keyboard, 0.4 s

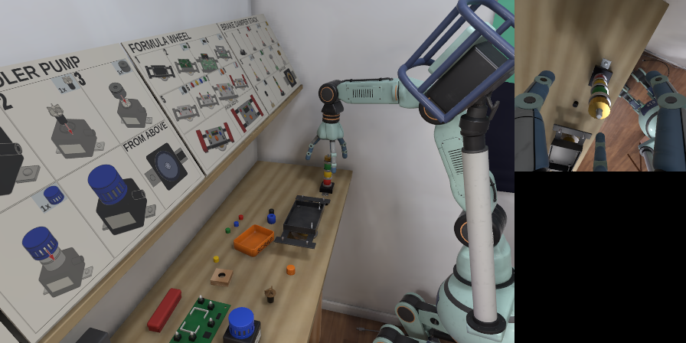R 240 567 1253, -1 100 0, 88 1 -47, 142, tips 0 -80 147, 69 40 147, -70 40 147. Base. Camera 691, -2 43 90, 100 4 0

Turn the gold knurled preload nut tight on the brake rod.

> r10 q6 x20 thumb 0 15 0 index -11 -6 0 middle 11 -6 0
